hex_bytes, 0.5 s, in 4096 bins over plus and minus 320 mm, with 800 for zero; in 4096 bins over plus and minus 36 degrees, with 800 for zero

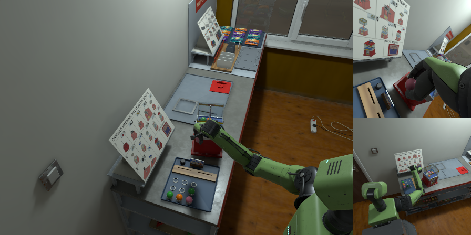R 96 964 892, 1 100 8, -23 -8 97, 29, tips 15 24 124, 24 68 125, 6 68 125, -10 43 56. Base. Camera 1210, -1 67 74, 100 2 0

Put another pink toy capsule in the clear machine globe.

65C97166D75573698FD83800800800800800800800800800800800800800800800
